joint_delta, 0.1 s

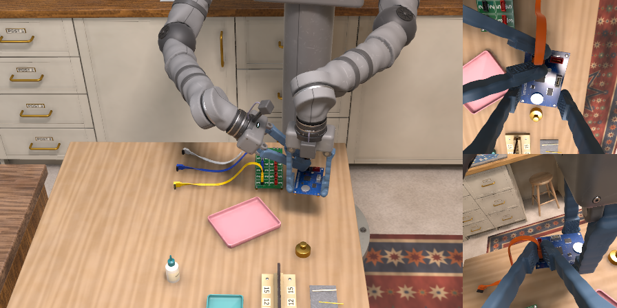R joints 55 14 -51 61 -103 79 -89, 635 65 125, -3 85 -52, 100 1 -3, 4. L joints 76 4 -67 39 101 -112 69, 696 82 106, 0 0 -100, 1 100 0, 59. Camera 1806 173 1091, -76 -18 -63, -21 98 -3

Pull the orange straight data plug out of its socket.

R501502498503501498503496 L499501500504499501501491
